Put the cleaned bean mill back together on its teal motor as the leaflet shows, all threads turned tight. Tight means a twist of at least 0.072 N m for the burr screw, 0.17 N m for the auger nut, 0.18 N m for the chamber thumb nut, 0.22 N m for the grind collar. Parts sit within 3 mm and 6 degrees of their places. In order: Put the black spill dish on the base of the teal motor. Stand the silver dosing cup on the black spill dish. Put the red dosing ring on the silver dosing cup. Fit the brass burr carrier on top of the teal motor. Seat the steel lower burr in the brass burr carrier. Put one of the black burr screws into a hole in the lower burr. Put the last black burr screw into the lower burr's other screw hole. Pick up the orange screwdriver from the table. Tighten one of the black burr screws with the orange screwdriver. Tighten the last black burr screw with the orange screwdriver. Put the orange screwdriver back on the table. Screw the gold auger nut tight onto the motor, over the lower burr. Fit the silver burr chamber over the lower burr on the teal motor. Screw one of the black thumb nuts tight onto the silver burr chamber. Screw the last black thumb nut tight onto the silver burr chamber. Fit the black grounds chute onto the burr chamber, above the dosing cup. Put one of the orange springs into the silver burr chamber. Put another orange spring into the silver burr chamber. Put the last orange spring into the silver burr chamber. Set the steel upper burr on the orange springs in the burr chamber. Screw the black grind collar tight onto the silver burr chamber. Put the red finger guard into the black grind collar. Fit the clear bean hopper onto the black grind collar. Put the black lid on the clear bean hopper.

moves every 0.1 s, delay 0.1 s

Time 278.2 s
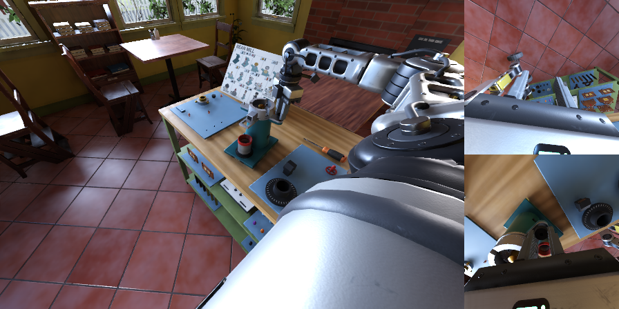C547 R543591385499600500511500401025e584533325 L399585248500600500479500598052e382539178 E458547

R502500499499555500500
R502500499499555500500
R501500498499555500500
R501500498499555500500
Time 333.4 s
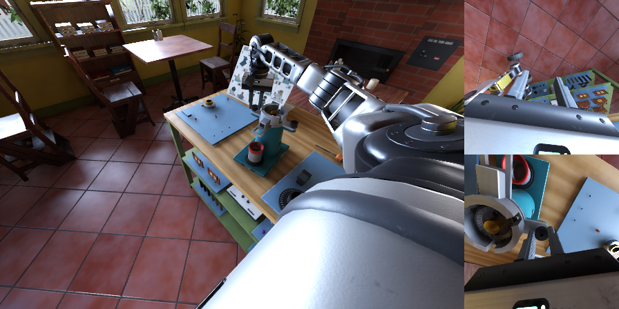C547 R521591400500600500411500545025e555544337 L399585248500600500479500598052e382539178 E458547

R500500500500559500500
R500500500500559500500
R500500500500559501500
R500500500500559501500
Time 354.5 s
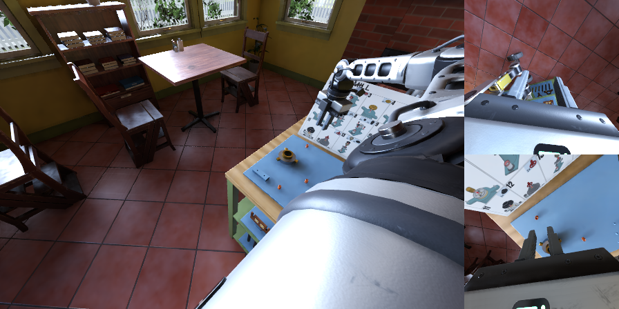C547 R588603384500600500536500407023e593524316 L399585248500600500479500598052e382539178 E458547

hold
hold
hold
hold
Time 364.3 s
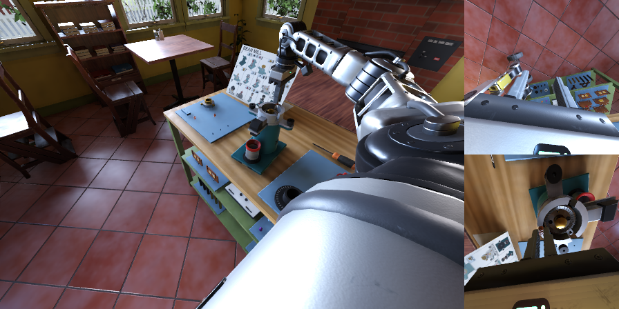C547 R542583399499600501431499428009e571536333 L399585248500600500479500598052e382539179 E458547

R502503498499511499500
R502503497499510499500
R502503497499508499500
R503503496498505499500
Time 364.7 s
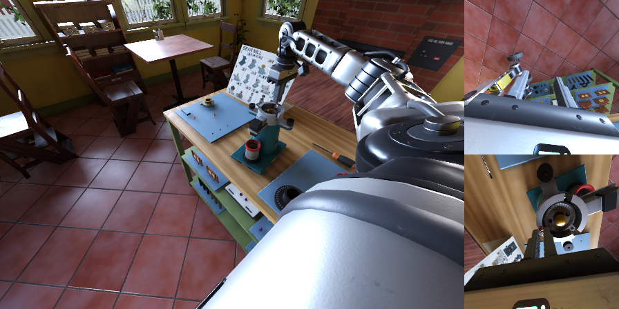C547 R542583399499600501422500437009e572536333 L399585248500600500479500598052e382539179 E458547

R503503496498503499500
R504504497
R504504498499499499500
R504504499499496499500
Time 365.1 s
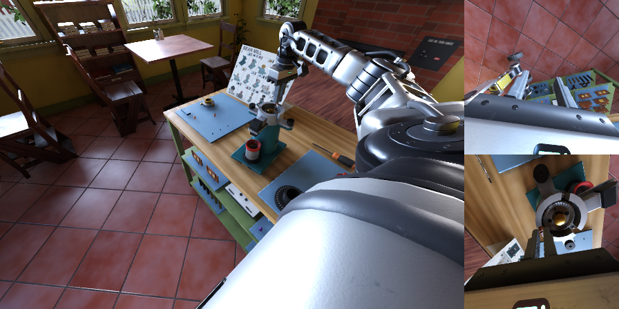C547 R542583399499600501420500439009e572536333 L399585248500600500479500598052e382539179 E458547

R504504499498494499500
R503504500498492499500
R503504500499490498500
R503504499500489499500
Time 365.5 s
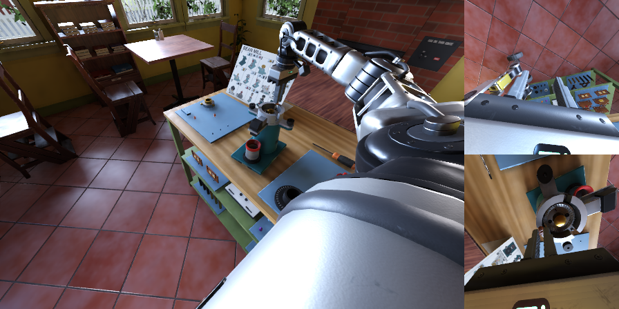C547 R542583399499600500427499432009e571536333 L399585248500600500479500598052e382539179 E458547

R503504499500489499500
R503504499499493499500
R503504499499497499500
hold
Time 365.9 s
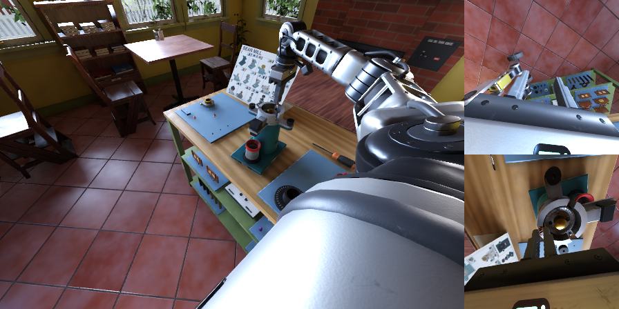C547 R542583398499600500436499423009e571536333 L399585248500600500479500598052e382539179 E458547

hold
R503495500
R503488500
R500489500
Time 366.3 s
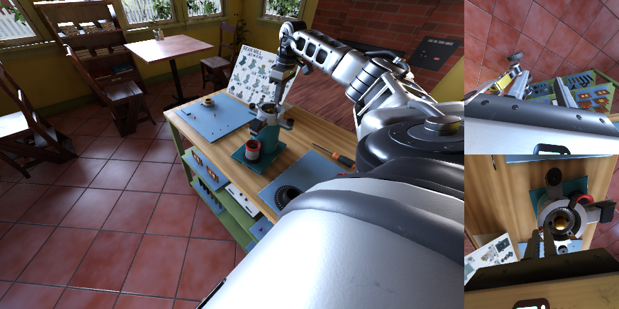C547 R542581398500600500436499423009e571535333 L399585248500600500479500598052e382539178 E458547

hold
hold
hold
hold
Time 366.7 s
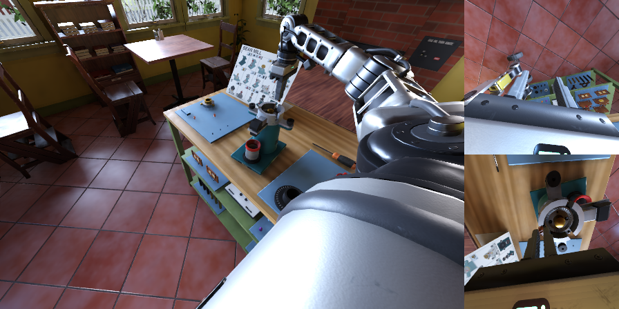C547 R542579398500600500436499423009e571535333 L399585248500600500479500598052e382539179 E458547

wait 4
R499505501
R499511501
R500513500
R501512500
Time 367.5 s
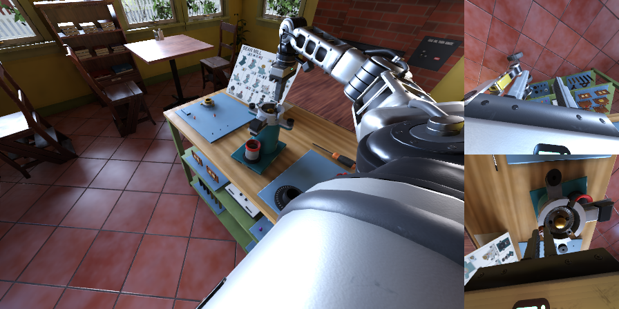C547 R542583398500600500436499423009e571536333 L399585248500600500479500598052e382539178 E458547

R501508500
hold
hold
hold
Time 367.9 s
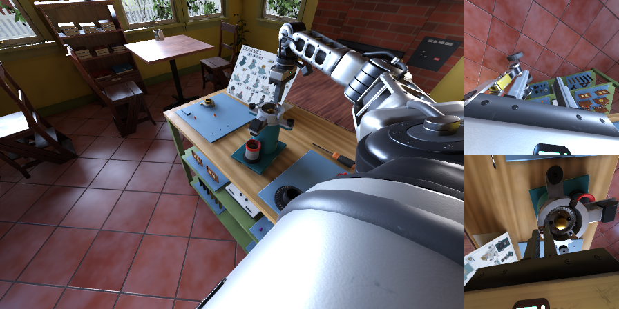C547 R542583399499600500436500423009e571536333 L399585248500600500479500598052e382539179 E458547

R502504499499505499500
R502503499499510499500
R501503499499512499500
R501503498499511499500
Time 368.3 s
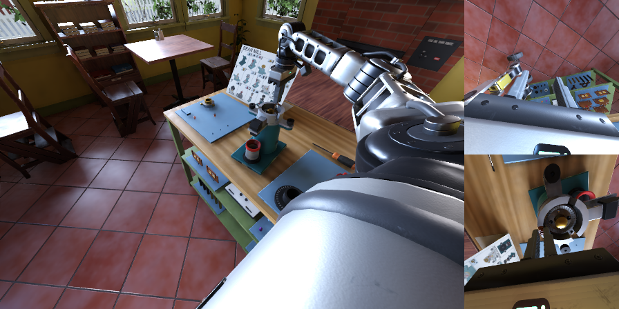C547 R542583399499600501429500429009e571536333 L399585248500600500479500598052e382539179 E458547

R501503497499510500500
R501503496499508500500
R502503496499506499500
R503503497
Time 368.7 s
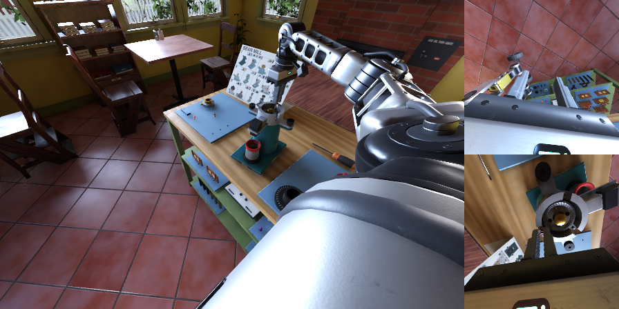C547 R541583399499600501421500439009e572536333 L399585248500600500479500598052e382539179 E458547

R504503498
R504503498498499500500
R504503499498496499500
R504503499499494499500
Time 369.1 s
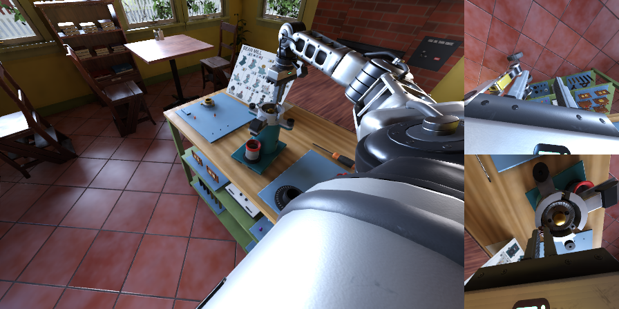C547 R542583399498600501421499439009e571537333 L399585248500600500479500598052e382539179 E458547

R504503500499492499500
R503503500499490499500
R503503500500489498500
R503503499500489499500
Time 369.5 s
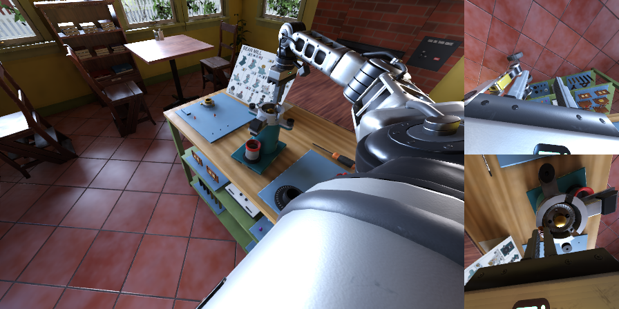C547 R541583399499600500431500427009e571537333 L399585248500600500479500598052e382539179 E458547

R503503499500493499500
hold
R503503499499500499500
hold
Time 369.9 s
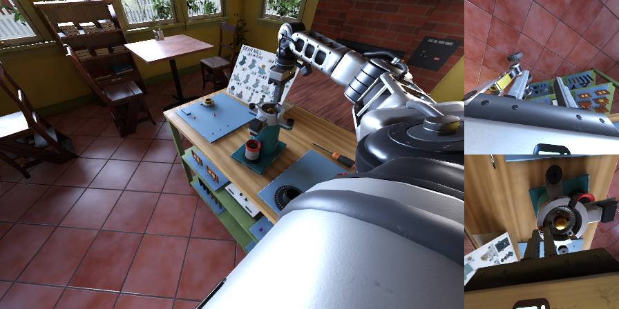C547 R542583399499600500436500423009e571536333 L399585248500600500479500598052e382539179 E458547

R503501499
R503494499
R503486499
R501487500
hold
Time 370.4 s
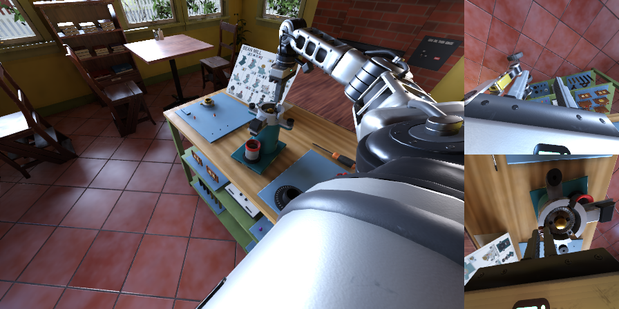C547 R542580398500600500436500423009e571535333 L399585248500600500479500598052e382539179 E458547

hold
hold
R500505500
R500511500
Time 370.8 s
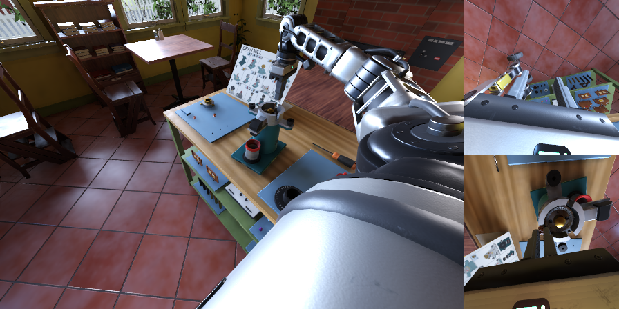C547 R542580398500600500436500423009e571536333 L399585248500600500479500598052e382539179 E458547

R500513500
R500512500
hold
R502507499
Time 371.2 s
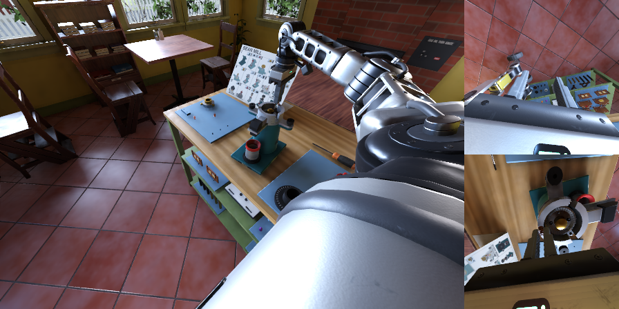C547 R542583399499600501436500423009e571537333 L399585248500600500479500598052e382539179 E458547

R502506499
hold
R502505499499501499500
R502504500499505499500
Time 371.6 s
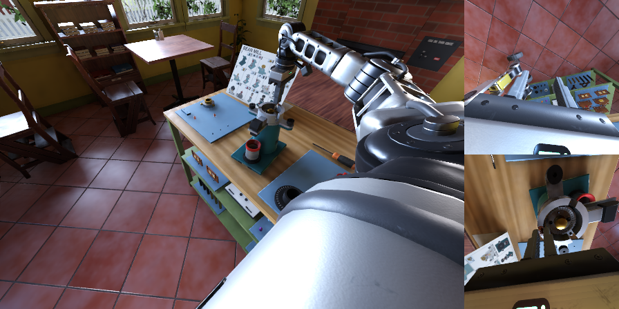C547 R542583399499600501436500423009e571537333 L399585248500600500479500598052e382539179 E458547

R502503500499510499500
R502503499499511500500
R501503498499511500500
R501503497499510499500
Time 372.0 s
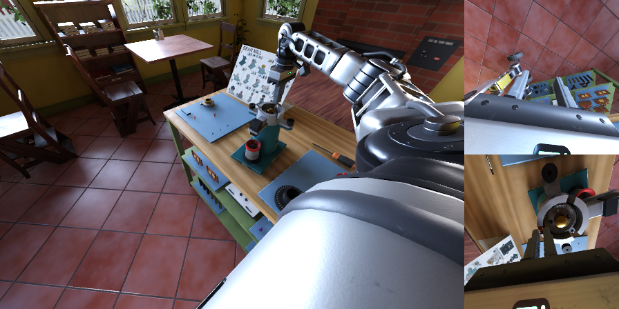C547 R542583399499600501426500432009e571537333 L399585248500600500479500598052e382539179 E458547

R501503497499508499500
R503503497499505499500
R503503497499503500500
R504503497498501500500
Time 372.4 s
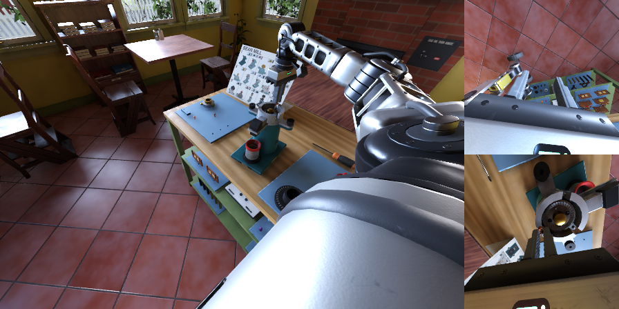C547 R542583399499600501420500440009e572537333 L399585248500600500479500598052e382539178 E458547

R504503497498499499500
R504503498498496498500
R504503499499494498500
R503503499499492499500
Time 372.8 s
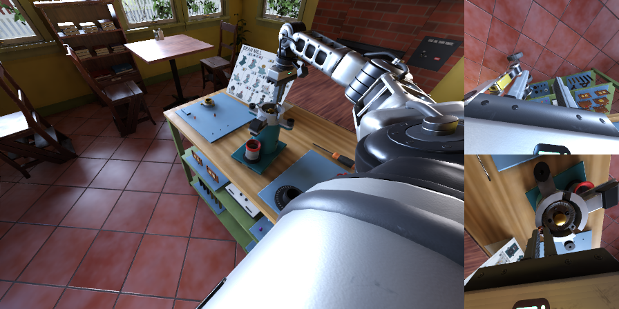C547 R542583399499600501423500437009e571537333 L399585248500600500479500598052e382539179 E458547

R503503500499490499500
R503503499499489499500
R503503499500489499500
R503503499500493499500
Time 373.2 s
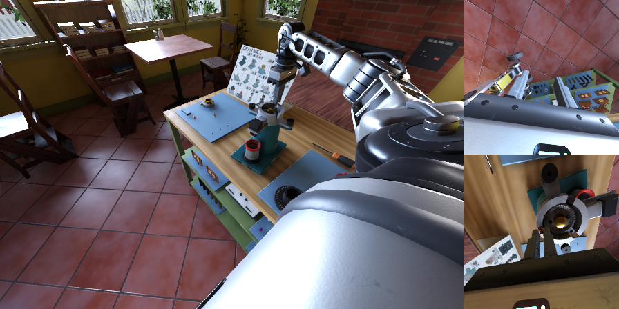C547 R542583399499600500433499426009e571537333 L399585248500600500479500598052e382539179 E458547

hold
hold
R504493499
R504485499
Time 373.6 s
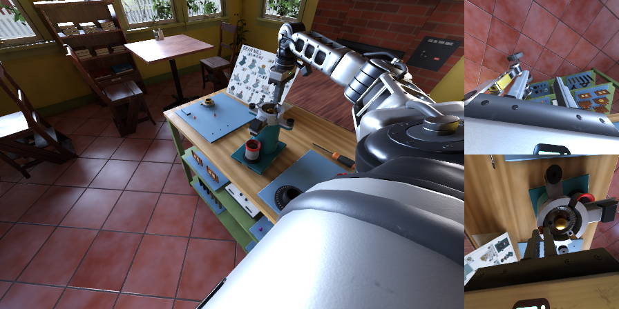C547 R542583399499600500436500423009e571536333 L399585248500600500479500598052e382539179 E458547

R501487500
R499495500
hold
hold
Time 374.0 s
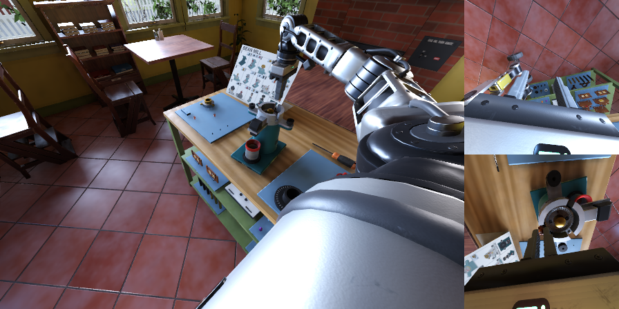C547 R542579398500600500436500423009e571535333 L399585248500600500479500598052e382539179 E458547

R500493500
R501487498500499501500
R506485487502494503500
R513488474505489507500
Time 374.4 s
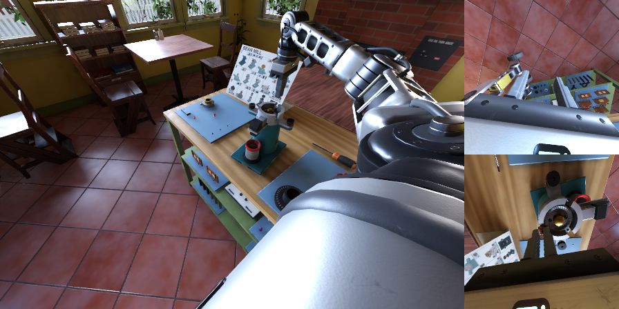C547 R543576397499600500437500422009e574534331 L399585248500600500479500598052e382539178 E458547

R518496461507484511500
R520503453507480513500
R520511448506478515500e547454441
R520518447505478517500e535465442
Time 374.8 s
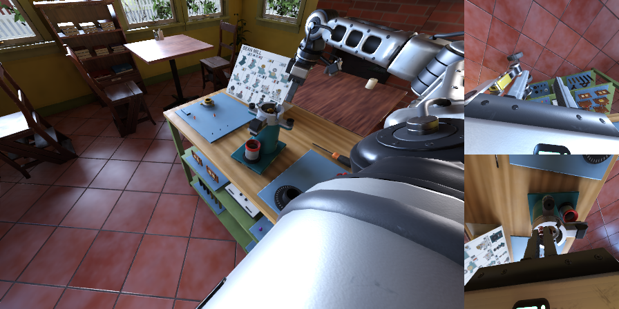C547 R550575380483598509460501409009e598518310 L399585248500600500479500598052e382539179 E458547

R517532454503478518500
R513545464502478517500
R509553472502478517500
R507556476501478517500
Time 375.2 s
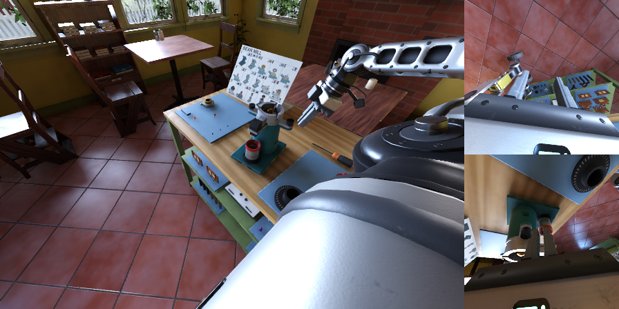C547 R557593361453588501496499400009e604516297 L399585248500600500479500598052e382539179 E458547

R506557476499478517500
R506556476498478516500
R506547479497481514500
R506536484498485511500
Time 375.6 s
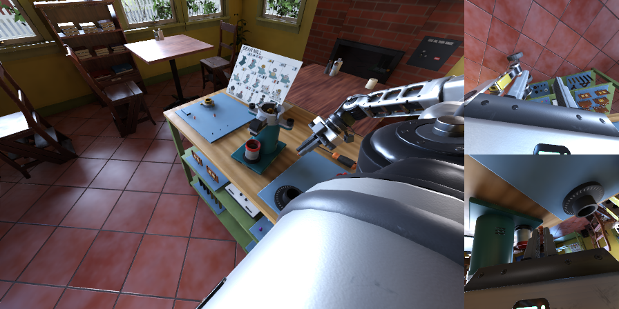C547 R559615352436575484524499403009e599527309 L399585248500600500479500598052e382539178 E458547

R504522490499491506500
hold
R500501499500499500500
hold
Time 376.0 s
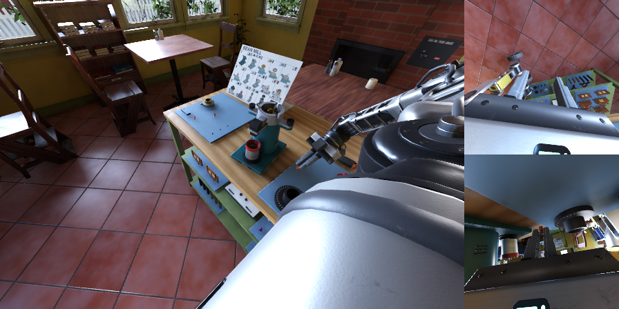C547 R561622348433570475534500406009e594530315 L399585248500600500479500598052e382539178 E458547

R500501500
R501509500
R501520500
R500523500
